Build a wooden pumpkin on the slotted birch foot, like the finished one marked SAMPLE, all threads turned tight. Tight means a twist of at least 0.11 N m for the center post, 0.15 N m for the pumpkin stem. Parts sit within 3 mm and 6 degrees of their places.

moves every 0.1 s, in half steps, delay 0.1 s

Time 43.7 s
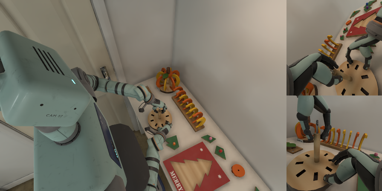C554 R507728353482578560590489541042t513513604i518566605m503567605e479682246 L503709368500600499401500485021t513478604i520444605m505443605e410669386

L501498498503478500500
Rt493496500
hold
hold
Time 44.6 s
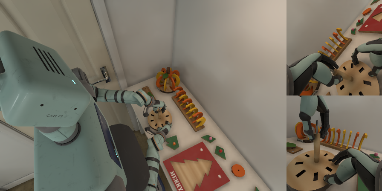C554 R507728353482578560590489542042t513512604i518566605m503567605e480682246 L503708368500600500405500469021t513478604i520444605m505443605e409676374

L501498498500500500500e498530412
Le505526410
Le506516434
hold
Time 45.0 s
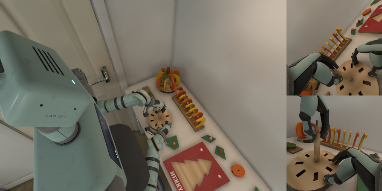C554 R507728353482578560590489542042t513512604i518566605m503567605e480682246 L503708368500600500405500470021t513478604i520444605m505443605e409681357

hold
Lt500499500i500501500m500502500
Lt500496500i500504500m500505500
L500498500m500505500
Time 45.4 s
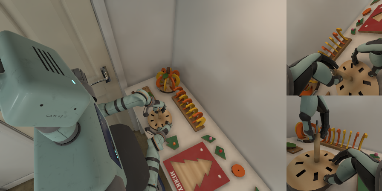C554 R507728353482578560590489542042t513512604i518566605m503567605e480682246 L503709368500600500405500469019t513476604i520445605m505445605e409681356

Lt500496500i500504500m500505500
Lt499497500i500504500m500501500
Lt500499500i500501500m500502499
Lt500495498i499502499m500504498
Rt494496500m500499501 Lt501493498m500505498
hold
Lt500493498i500503499m500506498
hold
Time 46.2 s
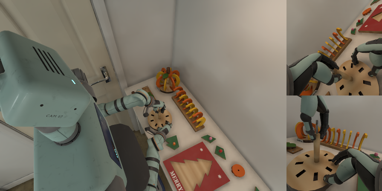C554 R507728353482578560590489541042t514512605i518566605m504566606e480682246 L503709368500600500405500469012t513473604i520449605m506448605e409681356

L500498500500520500500
L500498500500546500500m499505498
Rt493496499m499500500 L502500501500576500500
L502500501499602502500e513448632
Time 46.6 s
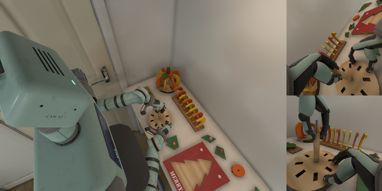C554 R507728353482578560590489541042t513512605i518566605m504566606e479682246 L503709368500600501400500503011t513473604i520450605m505449605e408677371

L502498501499612502500t500490497i499503499m500505498
L502498501499614502500t500489497i499504499e554442603
L502498501499616502500m500506498
Rt494497500 L503498500497618500500e587462551
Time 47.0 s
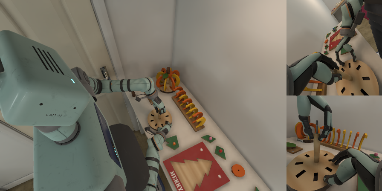C554 R507728353482578560590489541042t513511604i518566605m503566605e479682246 L502709368500600501439499579011t514473604i520450605m505449605e419664394

L503498500497616500500
L504498498500616500500
L504498498500616500500
Rt494498500m500501500 L504498498500616503500e602472493
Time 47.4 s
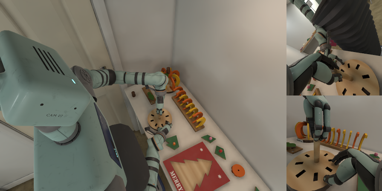C554 R507728353482578560590489541042t513512604i518566605m503566605e479682246 L503709369501600500523500597011t515473604i520450605m505449605e440657399

L502498497502616501500
L502498497502616501500t497490497
L502498497502598501500
Rm499501501 L502498497500574500500
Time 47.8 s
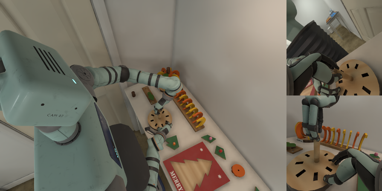C554 R507728353482578559590490542042t514512604i518566605m504567605e480682246 L503709369500600500587500549011t515472604i520449605m505449605e457651397

Rt493498500 L501498496500542500500
L500498497502516501500
hold
Lt496491497i500503499m500504498
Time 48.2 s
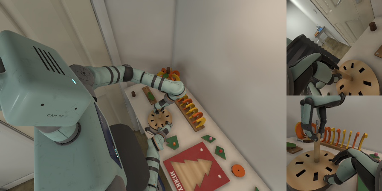C554 R507728353482578559590490541042t514512604i518566605m503566605e479682246 L503709369500600500595500532011t514473604i520449605m505449605e460650396

Lt497494498i500502499m500503499
L500498497500498500500t499498500i500501500m500501500
Rm500501501 L500498497500494500500t501500500i499500500m500501500
L500498497500476500500t500501500i499499500m500499500
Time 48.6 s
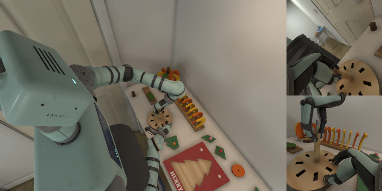C554 R507728353482578559590490542042t514512605i518566605m503566605e480682246 L503709369500600500594500534013t514474605i520449605m505448606e460650396

L500498497501454498500t500501500i500498500m500498500
Rt493498500 L498498499501424498500t500502500i500498500m500497500
L500498500500400500500t500503500i500497500m500497500
Rm499501501 L499498502500388500500
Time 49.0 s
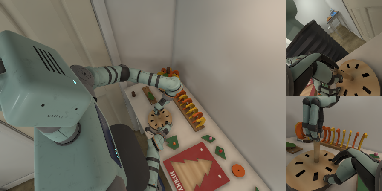C554 R507728353482578560590490541042t514512605i518566605m504566605e479682246 L503709368500600501562500578018t514476605i520446605m505446606e451653399

L499498502498386499500m500498500e406530510
L499498502498384499500t499500500i500499500
L498500499500384500500t499500500i500499500
L498500499500386500500e400530482
